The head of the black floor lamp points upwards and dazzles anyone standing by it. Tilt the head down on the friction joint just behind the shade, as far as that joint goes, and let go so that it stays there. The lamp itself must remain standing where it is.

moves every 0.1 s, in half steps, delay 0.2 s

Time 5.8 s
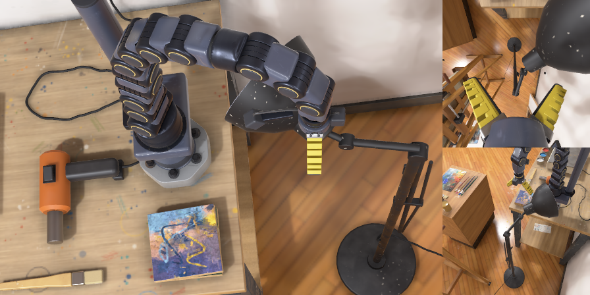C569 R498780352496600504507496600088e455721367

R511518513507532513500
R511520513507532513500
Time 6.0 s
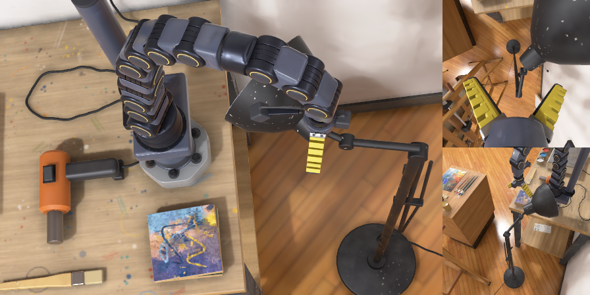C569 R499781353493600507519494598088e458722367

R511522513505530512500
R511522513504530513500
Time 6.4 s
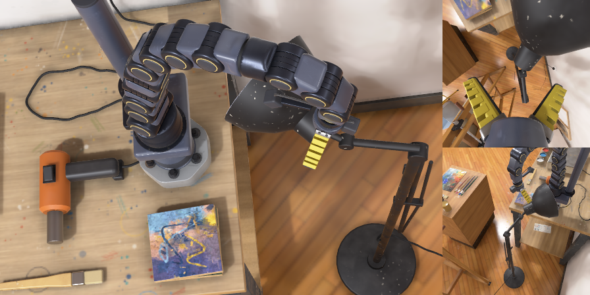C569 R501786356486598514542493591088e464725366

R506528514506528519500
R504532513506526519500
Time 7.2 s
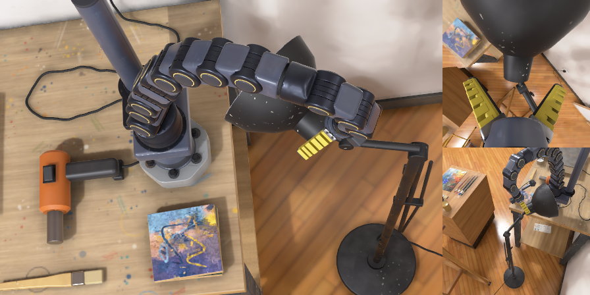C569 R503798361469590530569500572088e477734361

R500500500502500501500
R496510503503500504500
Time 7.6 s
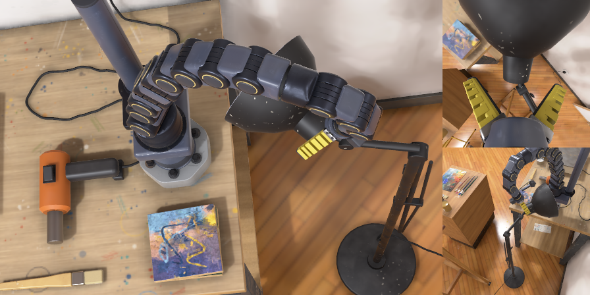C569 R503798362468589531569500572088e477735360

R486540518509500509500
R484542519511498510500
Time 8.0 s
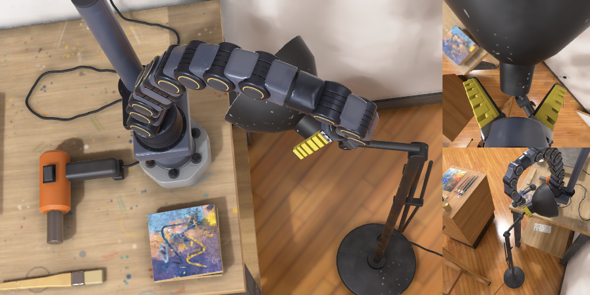C569 R500806365463586536569500572088e479738360

R494518508502500501460
R498508504500500500460
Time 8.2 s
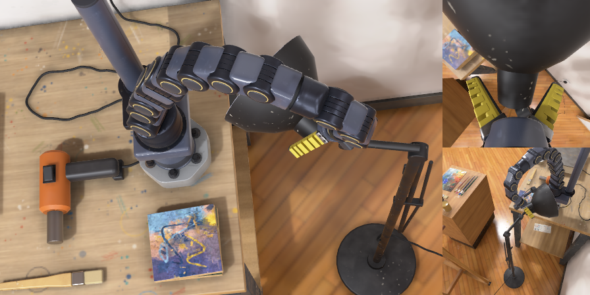C569 R498810367460583538569500573076e481740359

R498506504500500500490
R498506504500500500490
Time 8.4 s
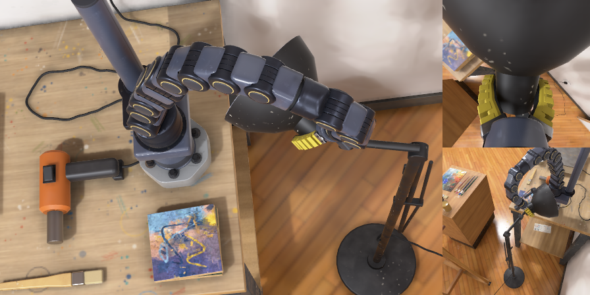C569 R498811367460583538569500572059e481741359

R498504504500500500490
hold
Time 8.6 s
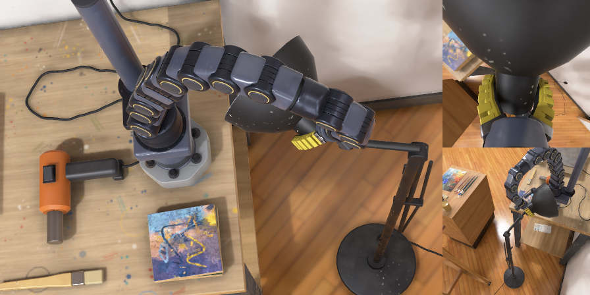C569 R498811367460583538569500572059e481741359

hold
hold
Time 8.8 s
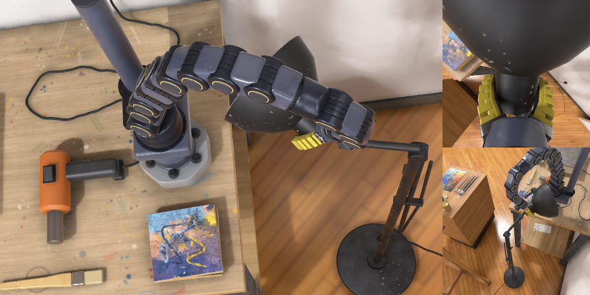C569 R498811367460583538569500572059e481741359

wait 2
R498508504
R498514504500500500500
R496522503499500493500
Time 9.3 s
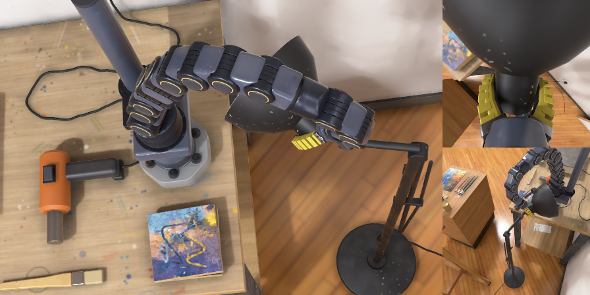C569 R498811367460583538569500572059e481741359

R498526504499500484500
R499526502497500476500
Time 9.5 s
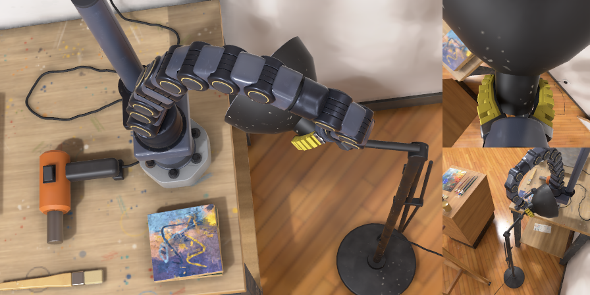C569 R497812367461584538569499572059e481741359

R502524501496500469500
R504524500495500466500
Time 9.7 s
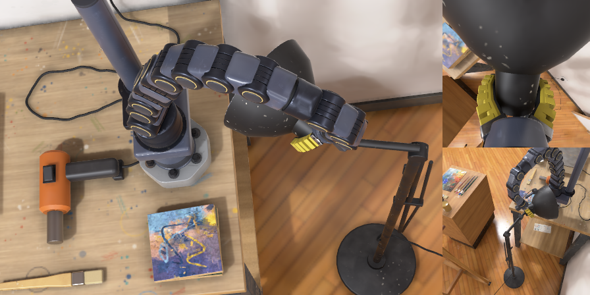C569 R497815367467587538569494572059e479741359

R506524501495500466500
R509522500495500466500
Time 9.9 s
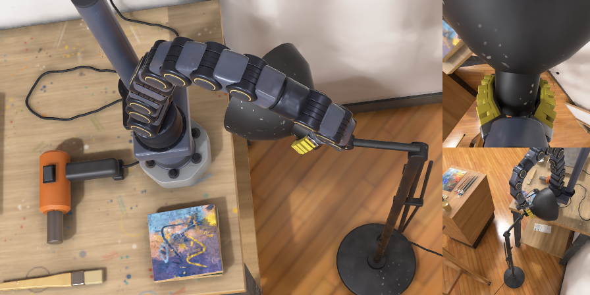C569 R497817367478591536568487573059e474739360

R510522498495500466500
R513522498496500464500
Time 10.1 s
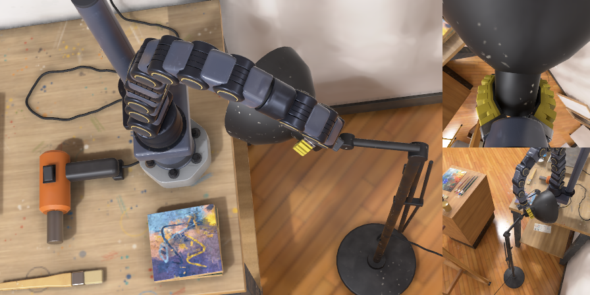C569 R497819367490594534566481573059e470738360

R513522498496500464500
R515520497497500467500
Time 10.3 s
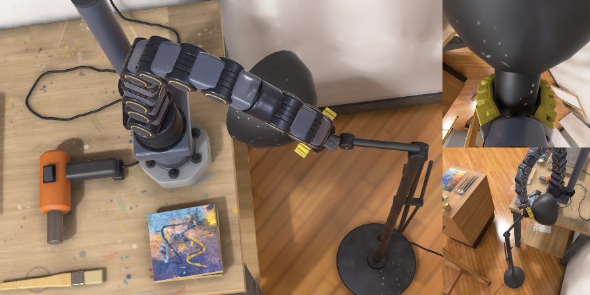C569 R498822367503595532563474573059e465738359

R516518495496500469500
R513514496498500474500
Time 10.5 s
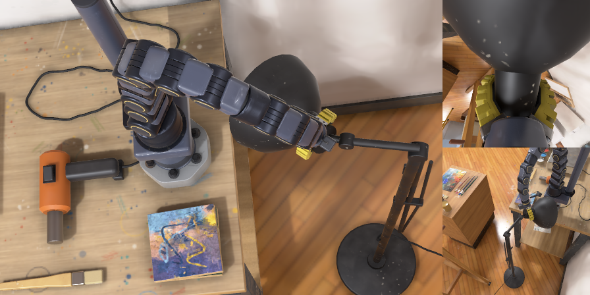C569 R499824367515594530558467574058e461739357

R511510497499500484500
R510510498500500491500
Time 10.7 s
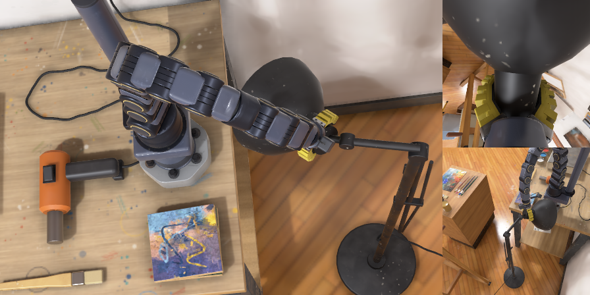C569 R500825367525592529555462575058e458740355

hold
hold
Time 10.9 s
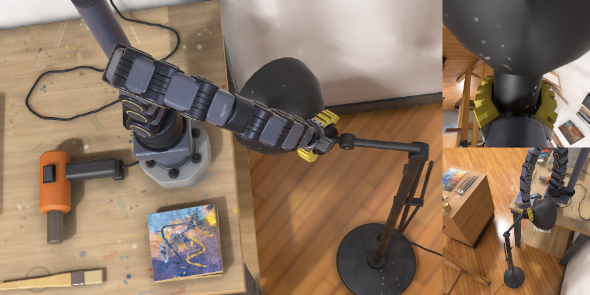C569 R501825367530591528553460575058e455741353

hold
R505508498502500501522
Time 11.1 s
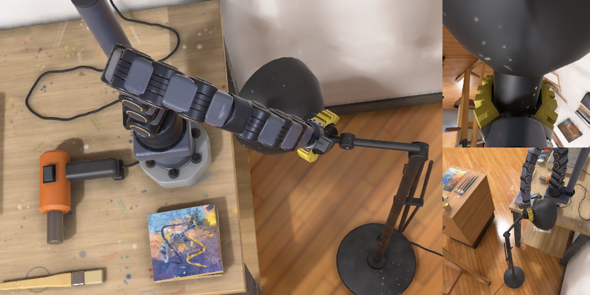C569 R501825367531591528552459575057e455741353

hold
hold
hold
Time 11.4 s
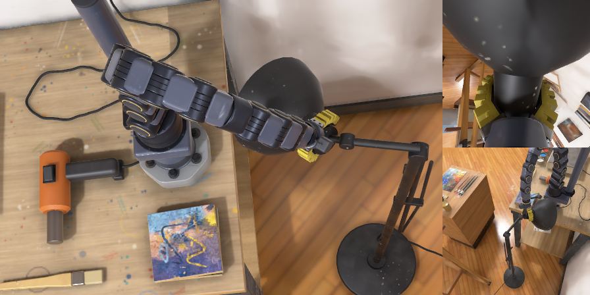C569 R501825367531591528552459575057e455741353

R500502500
hold
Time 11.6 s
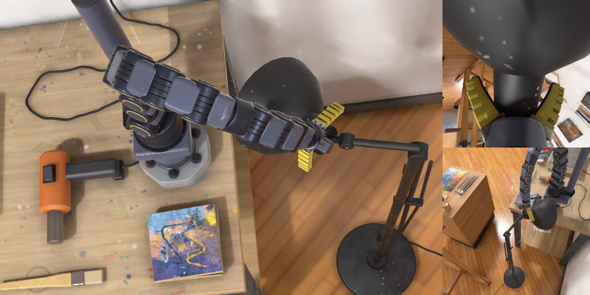C569 R501826367531591529552459575087e456742352

R498496499
R494486495
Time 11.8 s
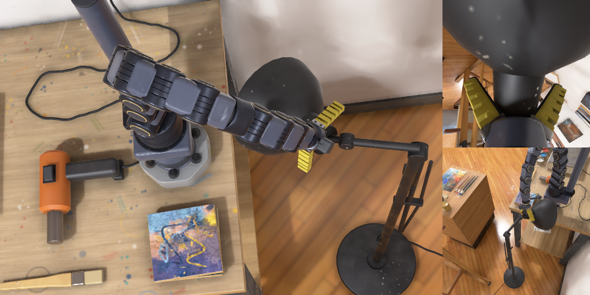C569 R501826367531591529552459574088e456742352

R489466490
R483444485
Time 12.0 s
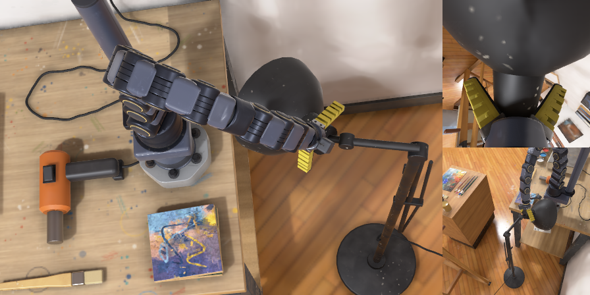C569 R501826367531591529552459575088e456742352

R481428484
R483422485
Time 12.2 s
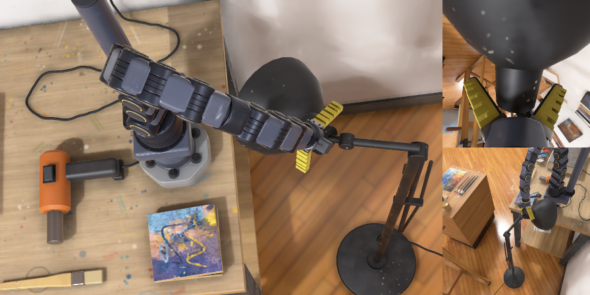C569 R500822366531591529552459575088e453740353

R489420487
R491422491
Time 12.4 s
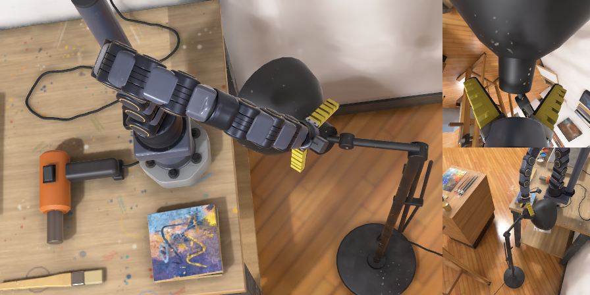C569 R498815364531591529552459574088e448735355

R496432495
R498454499
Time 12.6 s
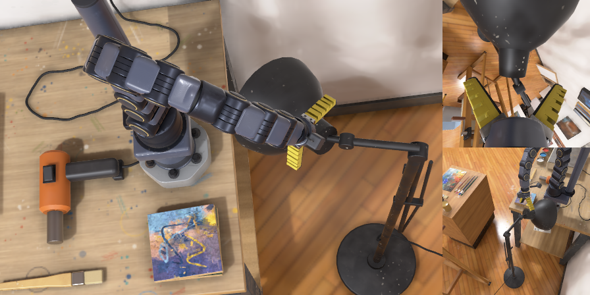C569 R497806363531591529552459574088e443731357

R498476499
R501490498
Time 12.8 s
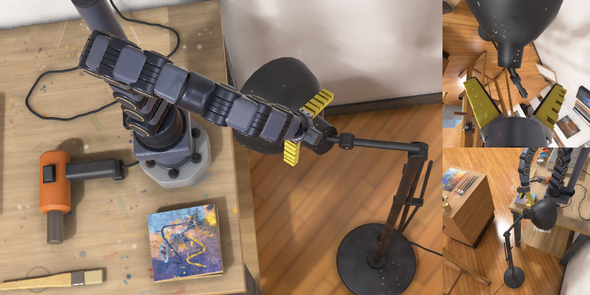C569 R496798362531591528552459575088e440728359

hold
hold
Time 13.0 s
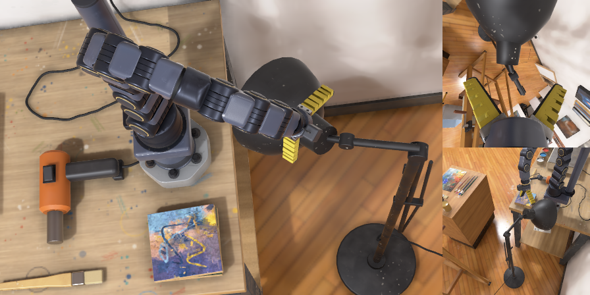C569 R496795362531591529552459575088e439727360

hold
hold
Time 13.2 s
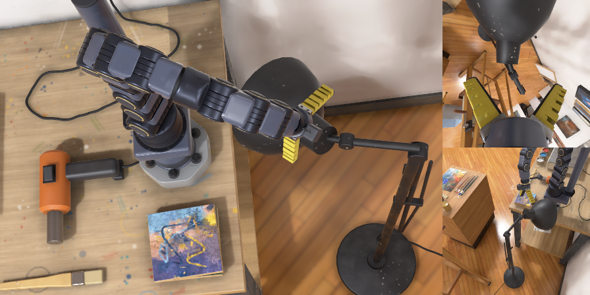C569 R496795362531591529552459574088e439727360

hold
hold
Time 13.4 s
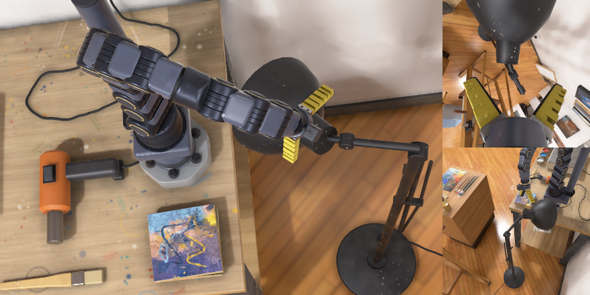C569 R496795362531591529552459574088e439727360

hold
hold
